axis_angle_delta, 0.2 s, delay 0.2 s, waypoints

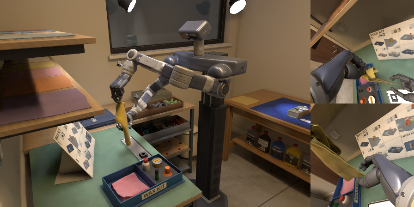R 506 -77 1002, 35 88 -31, 93 -37 -2, 29, tips 15 25 125, 23 69 125, 6 69 125, -10 40 66, -21 39 60. L 558 -24 1197, 0 0 -100, -97 -23 0, 0, tips 13 -41 125, 27 -48 125, 6 -52 126, -10 -43 56, -22 -42 51. Base. Camera 955 988 1576, -49 -80 -35, -85 53 -3

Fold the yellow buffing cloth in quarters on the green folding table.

right position: 0.1 0.5 -0.2; rotation: 0.25 -0.30 -0.92 0.2; gripper: 2.9; thumb: 0.0 0.0 0.0; index: 0.0 0.0 0.0; middle: 0.0 0.0 0.0; ring: 0.0 0.0 -0.1; little: 0.0 -0.1 0.0
left position: 0.0 -0.1 0.0; thumb: 0.5 -3.1 -1.5; index: -0.7 1.2 -0.6; middle: -0.1 1.6 -0.9; ring: 0.0 0.0 0.0; little: 0.0 0.0 0.0
base: 0.0 0.0 0.0
